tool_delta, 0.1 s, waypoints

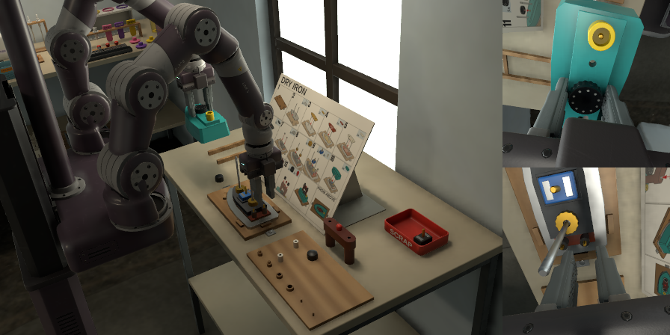R -43 756 1150, 0 100 0, 88 0 47, 24. L -205 623 1406, 0 100 0, -89 0 -46, 42. Base. Camera 1664, -5 51 86, 100 10 0

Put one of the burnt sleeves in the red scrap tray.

R500500506500500501496 L500500500500500499490 B500501500
